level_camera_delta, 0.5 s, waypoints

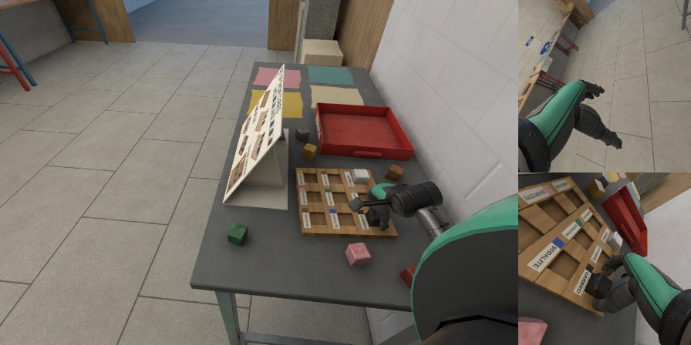R 335 535 388, 24 97 -1, 5 0 100, 62, tips 14 9 125, 24 88 125, 7 84 125, -10 40 66, -22 40 59. L -576 239 101, 0 100 0, 42 0 -91, 96, tips 15 12 123, 21 -106 124, 4 -106 125, -13 -107 122, -28 -104 102. Base. Head -25 42. Camera 572, 1 70 71, 100 -2 0

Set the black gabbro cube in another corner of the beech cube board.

R500487499499500500502t501497500i500494500m500502500l500500500 L500500500 B500500500
